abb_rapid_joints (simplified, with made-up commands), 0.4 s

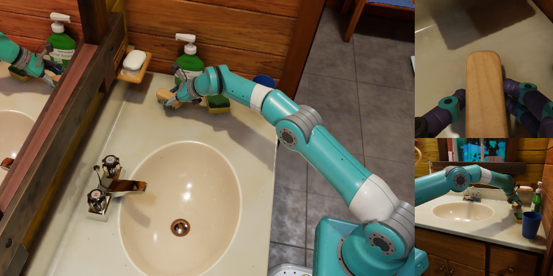R joints 33 67 38 5 38 59, 667 -351 860, 65 -25 -72, -36 -93 0, 28, tips 0 -20 122, 10 22 123, -10 22 123. Torso joints 460. Camera 418 506 1749, 9 -63 -77, -97 -22 7
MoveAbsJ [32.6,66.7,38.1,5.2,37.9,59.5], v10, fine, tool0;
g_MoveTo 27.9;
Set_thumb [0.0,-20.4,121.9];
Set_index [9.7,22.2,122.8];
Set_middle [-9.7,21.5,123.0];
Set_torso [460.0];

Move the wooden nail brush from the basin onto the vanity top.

MoveAbsJ [32.6,67.6,38.8,6.2,36.2,59.2], v30, fine, tool0;
g_MoveTo 28.3;
Set_thumb [0.0,-22.3,122.2];
Set_index [9.7,22.8,123.1];
Set_middle [-9.7,22.2,123.2];
